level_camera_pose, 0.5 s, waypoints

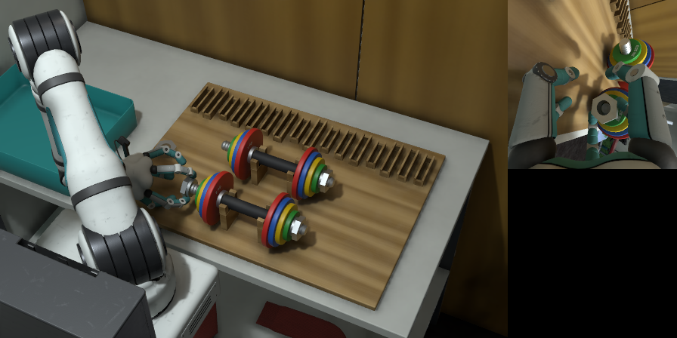R -216 1283 1175, 77 55 32, 56 -37 -74, 80, tips 0 -46 147, 43 -14 147, 28 41 147, -28 40 147, -43 -14 146. Base. Camera 1354, -2 73 69, 100 3 0
R446821544577555532556463426080t500500500i500500500m500500500r500500500l500500500 B500500500

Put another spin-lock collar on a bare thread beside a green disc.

R445819543568559543567472432080t500490500i510497500m484502495r515505496l490497500
